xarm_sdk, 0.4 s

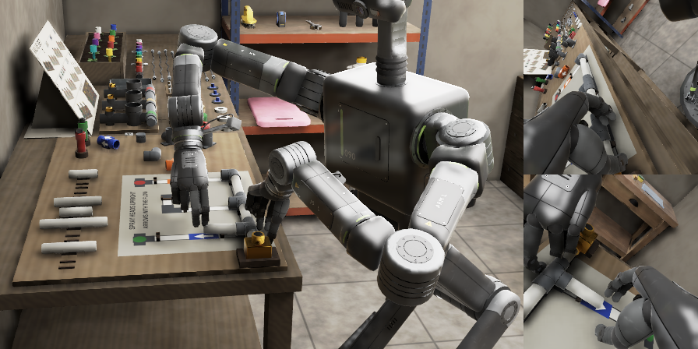R 420 -135 914, -4 2 -100, 46 89 0, 42, tips 15 18 125, 24 75 125, 6 76 125, -10 40 66, -21 39 60. L 321 -30 894, 19 -9 -98, 43 90 0, 52, tips 15 -13 124, 24 -80 126, 7 -80 126, -10 -40 66, -22 -39 59. Base. Camera 1094 1047 1571, -53 -76 -38, -82 57 2
right.set_servo_cartesian([420.3, -135.4, 914.2, 180.0, -2.4, 152.6])
right.set_gripper_position(375)
right.move_thumb(14.9, 18.1, 124.6)
right.move_index(23.9, 75.1, 125.3)
right.move_middle(5.9, 75.7, 125.0)
right.move_ring(-9.7, 39.8, 65.8)
right.move_little(-21.1, 38.9, 59.6)
left.set_servo_cartesian([321.0, -29.6, 893.7, 179.9, 12.1, 154.5])
left.set_gripper_position(461)
left.move_thumb(15.1, -13.2, 124.1)
left.move_index(23.7, -80.3, 125.5)
left.move_middle(6.7, -80.2, 125.7)
left.move_ring(-9.7, -40.0, 66.1)
left.move_little(-21.7, -39.0, 59.4)
base.move(0.0, 0.0, 0.0)

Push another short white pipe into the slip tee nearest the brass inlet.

right.set_servo_cartesian([428.3, -153.8, 898.7, 180.2, -11.7, 153.9])
right.set_gripper_position(378)
right.move_thumb(14.8, 18.4, 123.8)
right.move_index(23.8, 75.2, 125.2)
right.move_middle(5.9, 75.6, 125.0)
right.move_ring(-9.7, 39.9, 65.7)
right.move_little(-21.3, 39.3, 59.3)
left.set_servo_cartesian([321.2, -29.9, 894.0, 179.9, 12.1, 154.5])
left.set_gripper_position(465)
left.move_thumb(15.2, -13.1, 124.1)
left.move_index(23.7, -80.5, 125.5)
left.move_ring(-9.7, -40.7, 65.3)
left.move_little(-21.6, -39.0, 59.4)
